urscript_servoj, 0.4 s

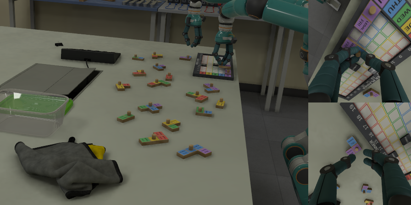R joints 115 66 -77 68 97 -91 -113, 638 -298 88, 0 0 -100, -78 62 1, 16, tips 0 -17 146, 12 16 147, -12 16 147. L joints 135 14 -96 66 -69 75 108, 487 -158 47, -2 -2 -100, 85 52 -2, 2, tips 0 10 146, 12 -10 147, -12 -8 147. Torso joints 332. Base. Camera 615 1740 539, 9 -93 -36, -99 -12 7
servoj([2.0033, 1.1482, -1.3427, 1.1940, 1.6930, -1.5809, -1.9671]) # right
rq_move(222) # right
set_thumb([0.000, -0.017, 0.146]) # right
set_index([0.012, 0.016, 0.147]) # right
set_middle([-0.012, 0.016, 0.147]) # right
servoj([2.3563, 0.2507, -1.6705, 1.1570, -1.2004, 1.3110, 1.8820]) # left
rq_move(251) # left
set_thumb([0.000, 0.010, 0.146]) # left
set_index([0.012, -0.010, 0.147]) # left
set_middle([-0.012, -0.008, 0.147]) # left
set_torso([0.332])
set_base([0.000, 0.000, 0.0000])

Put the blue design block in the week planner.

rq_move(221) # right
set_thumb([0.000, -0.018, 0.146]) # right
set_middle([-0.012, 0.017, 0.147]) # right
servoj([2.3434, 0.2418, -1.6743, 1.1460, -1.2039, 1.3052, 1.8723]) # left
rq_move(255) # left
set_thumb([0.000, 0.008, 0.144]) # left
set_index([0.012, -0.007, 0.146]) # left
